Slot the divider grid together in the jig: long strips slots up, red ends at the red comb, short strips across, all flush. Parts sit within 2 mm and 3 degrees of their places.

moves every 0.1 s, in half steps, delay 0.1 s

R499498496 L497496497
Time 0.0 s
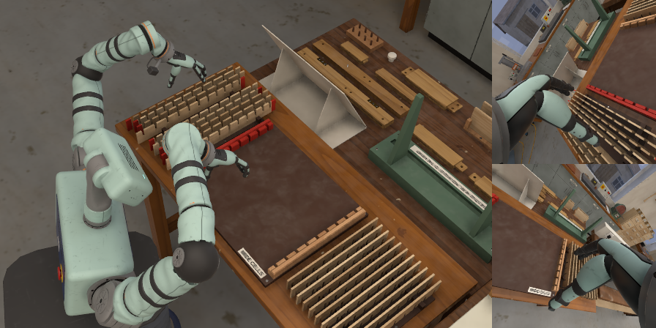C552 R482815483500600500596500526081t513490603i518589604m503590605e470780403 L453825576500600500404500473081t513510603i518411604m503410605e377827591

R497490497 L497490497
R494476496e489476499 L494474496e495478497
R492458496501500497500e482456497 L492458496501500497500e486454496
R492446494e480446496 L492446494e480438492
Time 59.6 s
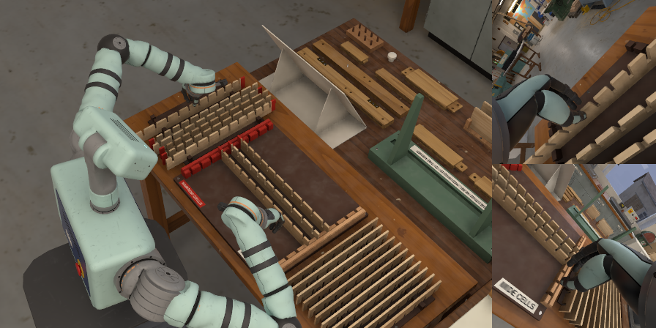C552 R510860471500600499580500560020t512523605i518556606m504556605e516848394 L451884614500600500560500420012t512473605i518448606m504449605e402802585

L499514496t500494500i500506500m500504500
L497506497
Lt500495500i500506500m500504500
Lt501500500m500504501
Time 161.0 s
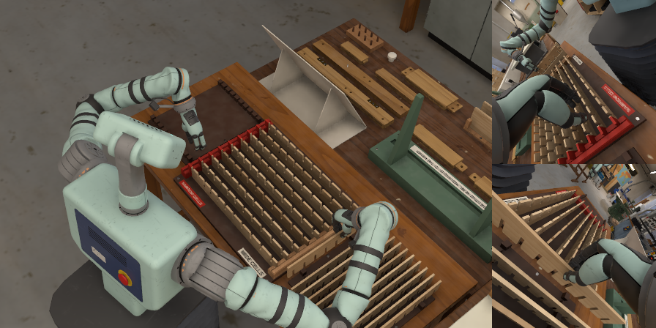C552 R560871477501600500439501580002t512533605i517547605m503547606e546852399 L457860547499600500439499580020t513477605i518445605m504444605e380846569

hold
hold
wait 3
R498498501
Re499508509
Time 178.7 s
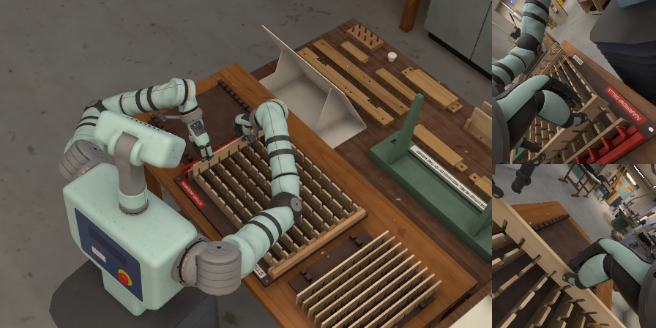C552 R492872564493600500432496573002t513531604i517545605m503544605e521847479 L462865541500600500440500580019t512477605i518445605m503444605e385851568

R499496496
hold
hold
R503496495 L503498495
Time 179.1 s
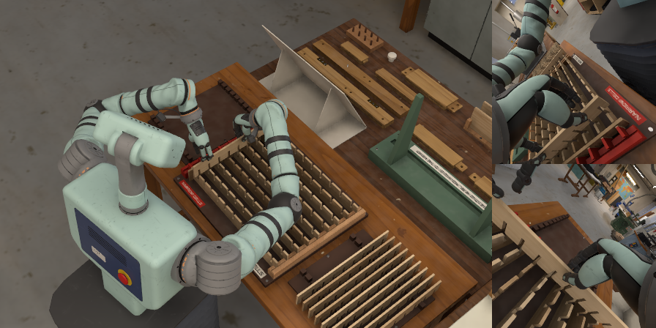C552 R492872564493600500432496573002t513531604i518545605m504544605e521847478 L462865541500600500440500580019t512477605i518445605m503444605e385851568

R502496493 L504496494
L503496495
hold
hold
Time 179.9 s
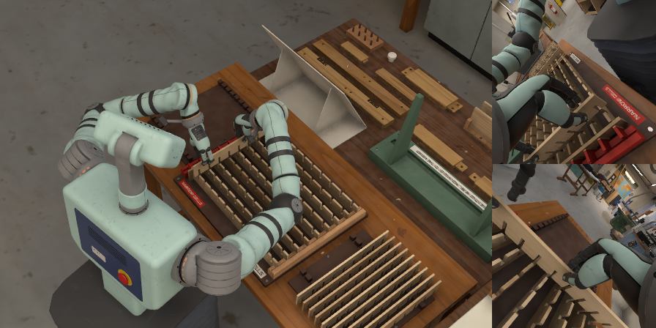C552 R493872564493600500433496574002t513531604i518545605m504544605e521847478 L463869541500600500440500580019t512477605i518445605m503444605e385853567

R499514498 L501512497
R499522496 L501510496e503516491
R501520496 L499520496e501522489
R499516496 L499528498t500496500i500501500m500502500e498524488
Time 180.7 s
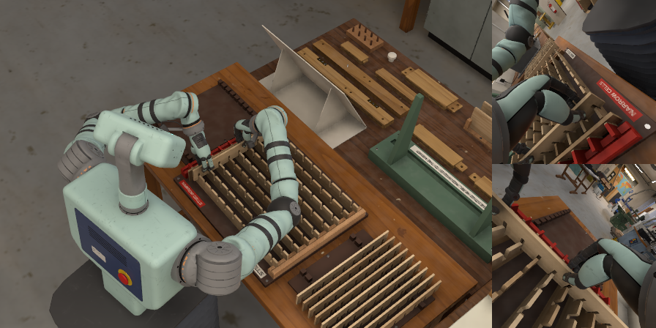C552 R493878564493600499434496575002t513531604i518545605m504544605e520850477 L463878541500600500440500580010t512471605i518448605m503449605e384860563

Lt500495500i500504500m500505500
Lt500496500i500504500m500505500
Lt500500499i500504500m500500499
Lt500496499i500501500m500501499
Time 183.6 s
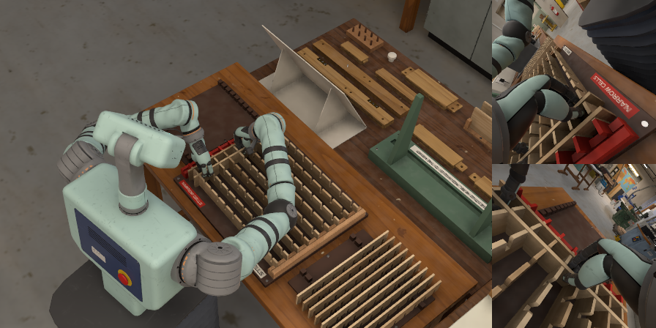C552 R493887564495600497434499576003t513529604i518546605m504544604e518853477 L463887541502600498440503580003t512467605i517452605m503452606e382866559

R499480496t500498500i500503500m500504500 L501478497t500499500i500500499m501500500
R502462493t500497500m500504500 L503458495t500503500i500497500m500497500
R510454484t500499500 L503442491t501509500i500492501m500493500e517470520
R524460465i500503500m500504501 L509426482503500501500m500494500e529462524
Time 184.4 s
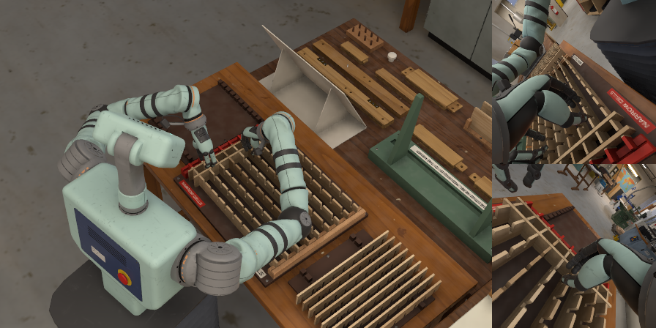C552 R501877553496600498435499576012t513527604i518551605m504551605e529853468 L466867537500600500440500580021t512477605i517444605m504444606e389853567

R565498411499502498500 L506476487500500500500
R563498412
R563496412e534510419
R563496412500500500500
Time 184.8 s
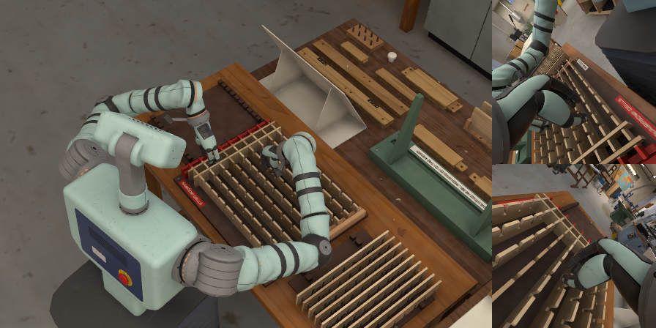C552 R515877534497600499436499577012t513527604i518551605m504551605e540856450 L468860534500600500440499580020t512477605i517444605m504444605e393848569

R566498413499502498500 L499496498
R565498411 L499496498
R563498412
R563496412500502500500e509492419
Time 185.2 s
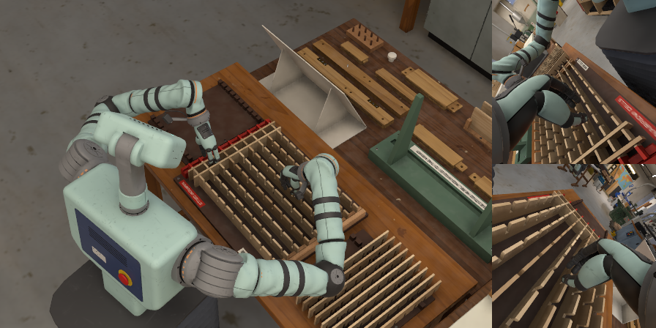C552 R529877515498600499437500578012t513527604i518551605m504551605e546856430 L468860534500600500440500580020t512477605i517444605m504444605e393848569

R565496411e505492418
R563498412499502498500e502486423
R564498414e499482427
R566496413e496480430
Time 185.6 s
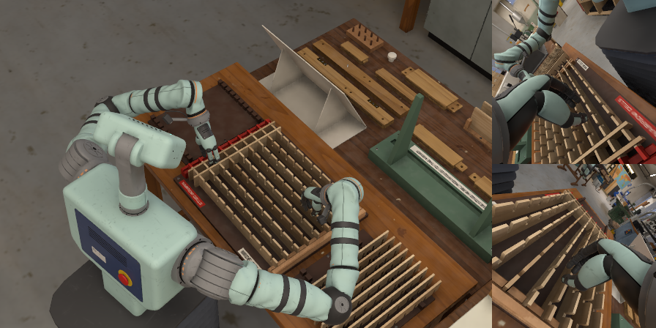C552 R543876496499600500438499579012t513527604i518551605m504551605e547854412 L468860534500600500440500580020t512477605i517444605m504444605e393848569

R563498412499502498500e495480434
R563498412e493480439
R561500417e489482449
R551508431
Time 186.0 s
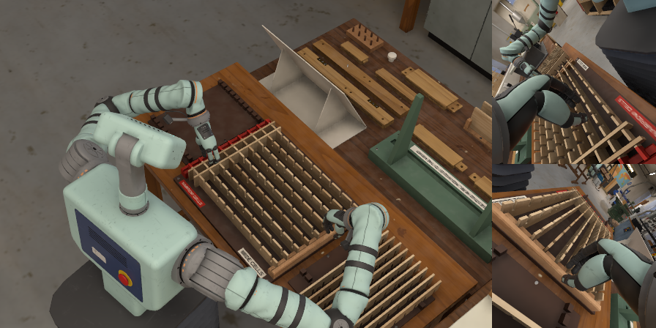C552 R558876477499600500439500579012t513527604i518551605m504551605e546850396 L468860534500600500440500580020t512477605i517444605m504444605e393848569

R537518448499502498500
R521522468
R508518485
R501510496
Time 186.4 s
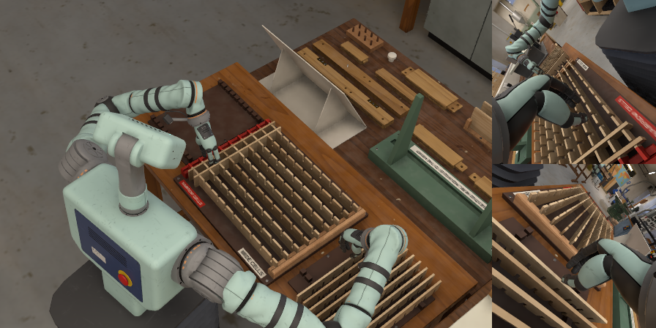C552 R566880466500600501440500580012t513527604i518551605m504551605e543849389 L468860534500600500440500580020t512477605i517444605m504444605e393848569

hold
R497496499
hold
hold
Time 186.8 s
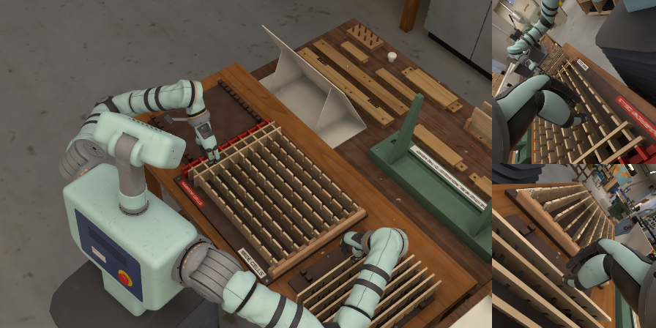C552 R567882465500600500440500580012t513527604i518551605m504551605e543850389 L468860534500600500440500580020t512477605i517444605m504444605e393848569

hold
R496496501 L496498501
R495496504 L494498502
hold
hold
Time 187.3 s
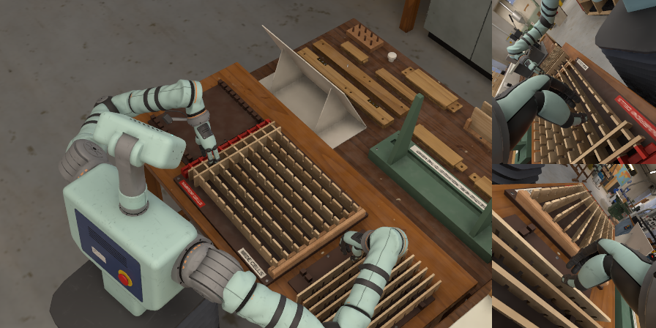C552 R567882466500600500440500580012t513527604i518551605m504551605e543850389 L468860534500600500440500580020t512477605i517444605m504444605e393848569

hold
R499512498
R499524496
R497526497
R497522499t500502500i500497500m500497500
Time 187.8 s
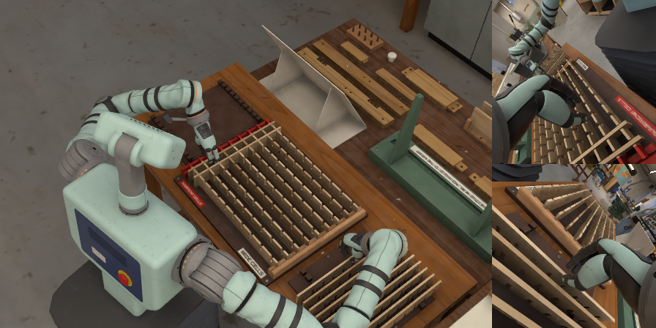C552 R567884466500600500440500580012t513527604i518551605m504551605e542851389 L468860534500600500440500580020t512477605i517444605m504444605e392848569

R498514501t500504500i500495500m500495500
R498506501t500504500i500495500m500495500
R497500499t500504500i500494500m500495500
Rt500499500i500494500m500494500
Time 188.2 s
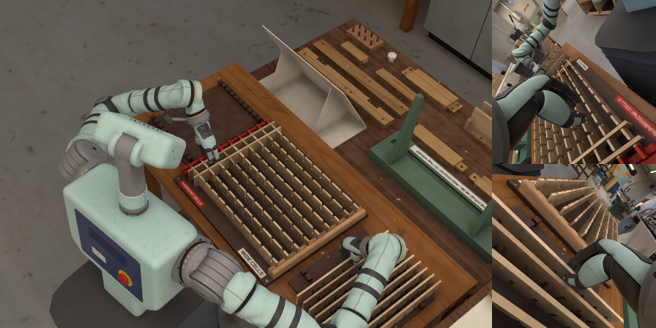C552 R567889465500600500440500580005t513530604i518548606m504547606e542854390 L468860534500600500440500580020t512477605i517444605m504444605e393848569

Rt500503499i500498499m500499499
Rt501508497i499497497m500499498
Rt502513496i499495497m500499498
R497496499
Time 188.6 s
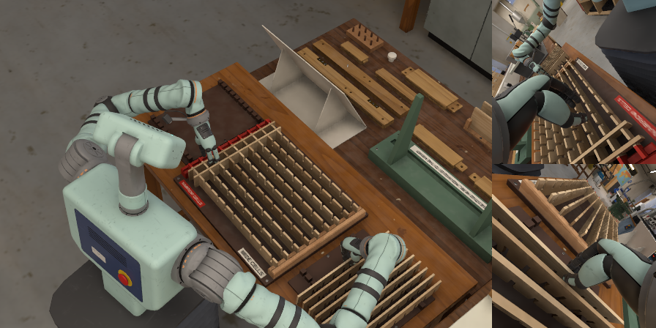C552 R567889465500600500440500580003t512529605i518545606m503545606e541854390 L468860534500600500440500580020t512477605i517444605m504444605e392848569

R497486499t501511497i500493497m500496499
R496472499t501509497m500495498
R496456501i499492497
R498442501
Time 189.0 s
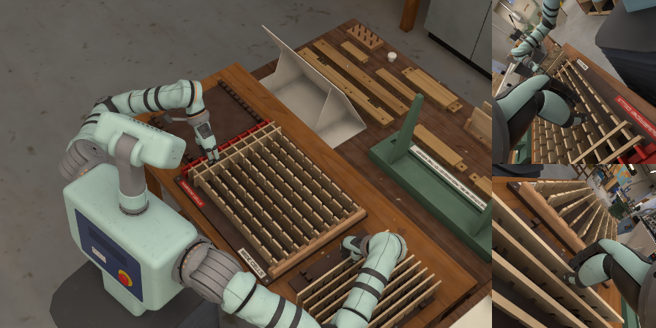C552 R567886465500600500440500580002t513532604i518546605m503546605e542852389 L468860534500600500440500580020t512477605i517444605m504444605e393848569

R498436501
R497438499e511472503
R497452499
R497468499501500502500
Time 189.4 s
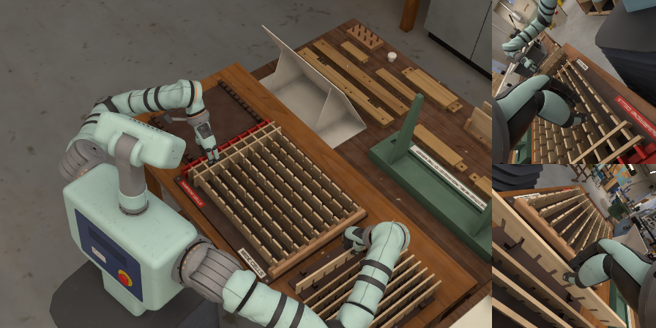C552 R567874465500600500440500580002t513531604i517546605m503546605e545845389 L468860534500600500440500580020t512477605i517444605m504444605e393848569

R497482499
hold
hold
hold
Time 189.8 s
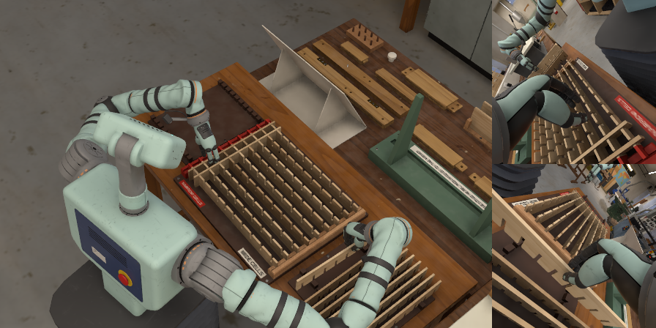C552 R567870465500600500440500580002t513531604i517546605m503546605e545843389 L468860534500600500440500580020t512477605i517444605m504444605e393848569

R486496515
R471494535 L498496501
R455496555
R442496574500500500500
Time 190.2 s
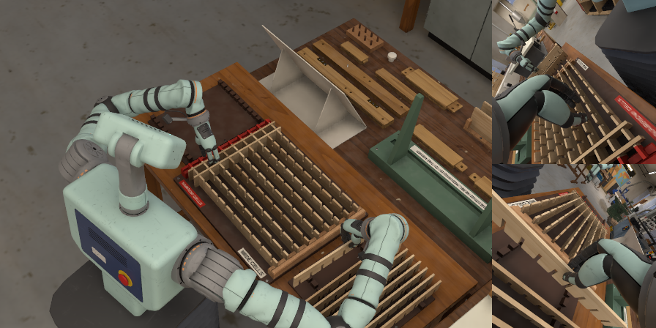C552 R564870469500600500440500580002t513531604i517546605m503545605e546843391 L468860534500600500440499580020t512477605i517444605m504444605e393848569

R437494582498498501500
R433494585
R431494586501500502500e508524575
R431494584e504526581
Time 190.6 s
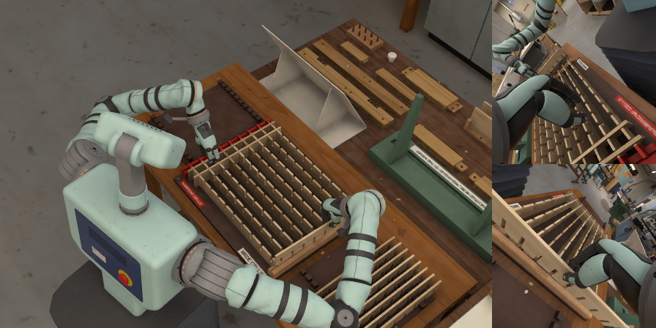C552 R551870486499600498439501579002t513531604i517546605m503545605e549846403 L468860535500600500440499580020t512477605i517444605m504444605e393848569

R433494583503498501500t500510497m501497499
R433494585 L497496499
R433496585
R433496585501500502500
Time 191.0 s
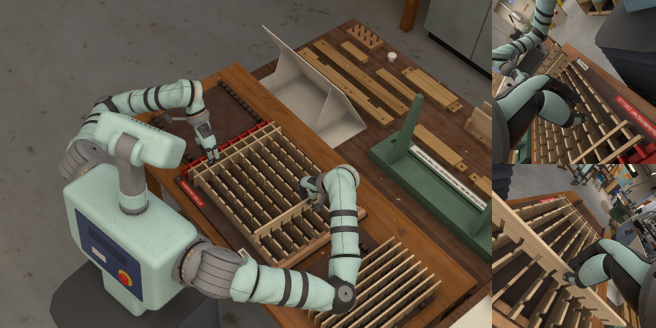C552 R537869505499600498438500579002t512531604i517546605m504546605e550850421 L468860535500600500440499580020t512477605i517444605m504444605e393848569

R431496586
R431496586501498502500e474508595
R433494585e468506595
R433496585e463500592
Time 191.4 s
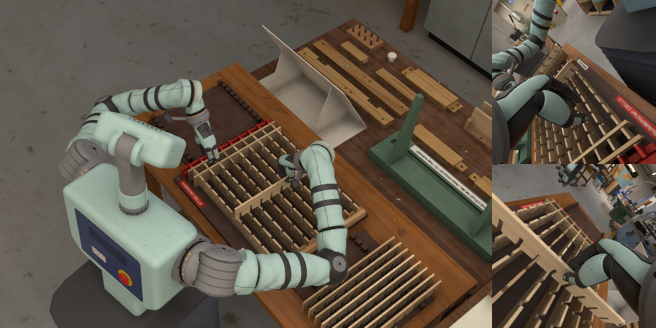C552 R523869524497600498438500578002t512532604i517546605m504546606e546850441 L468860535500600500440500580020t512477605i517444605m504444605e393848569

R433496583500500500500e457494588
R433494583e451492588
R435496583503498501500e447490583 L497500497
R439500577 L499506498
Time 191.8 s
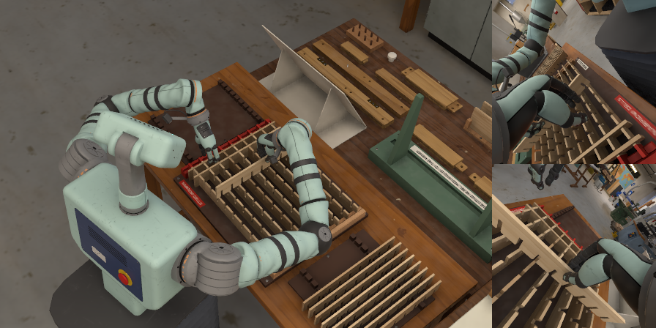C552 R508869543497600497437501578002t512532604i517546605m504546606e537849460 L468860535500600500440500580020t512477605i517444605m504444605e393848569

R452504558 L499514498
R468512538 L499520496
R485514518 L501516496500498500500
R496510501 L501510496
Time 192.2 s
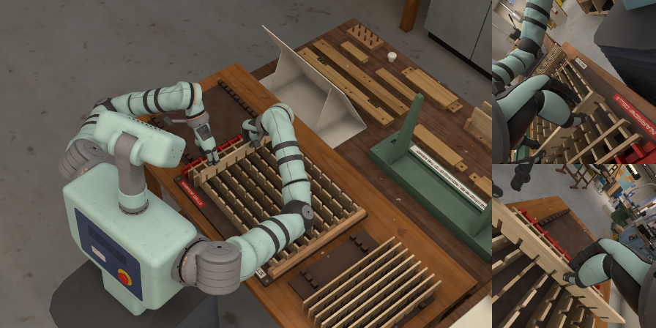C552 R498871557497600497436500577002t512532604i517546605m504546606e528847473 L467864535500600500440500580020t512477605i517444605m504444605e392850569

R501504496500500500500 L501504496500500500500
hold
L499498498
hold
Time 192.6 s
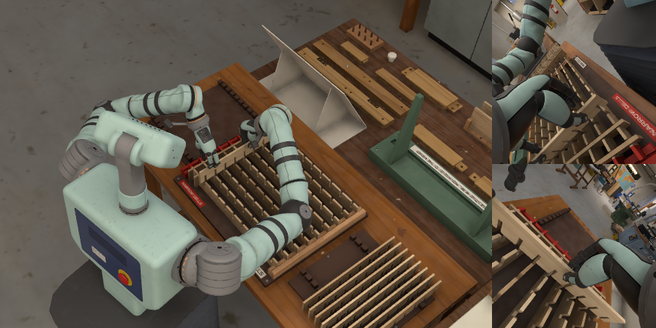C552 R497872558496600497436500577002t512532604i517546605m504546606e527848473 L467865535500600500440500580020t512477605i517444605m504444605e391852568

hold
hold
R503498495 L501496496
L503496495
R501496496
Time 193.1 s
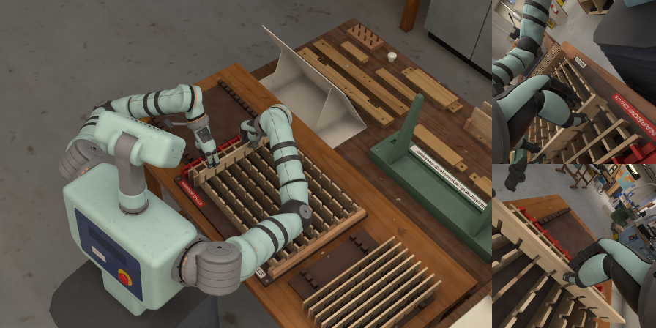C552 R497873557497600497436500577002t512532604i517546605m504546606e527848473 L467865535500600500440500580020t512477605i517444605m504444605e391852568

hold
hold
R499496496502504499500 L499518496e501524489
R499496496506506498500 L499536496
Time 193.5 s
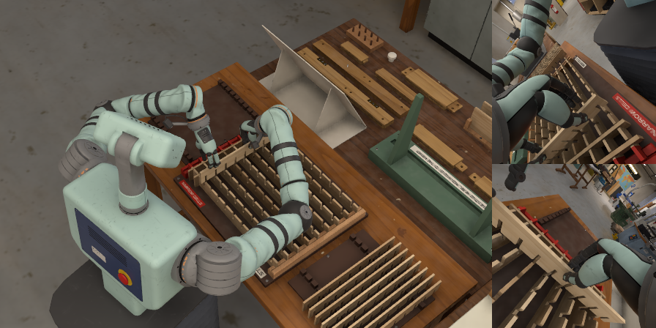C552 R498872557496600497436500577002t512532604i517546605m504546606e527848473 L468865534500600500440500580020t512477605i517444605m504444605e392852568

R499500496505506496500 L499530498
R499504496503504497500 L501518497
R501514496502502499500 L501512497
R501522496 L499510498
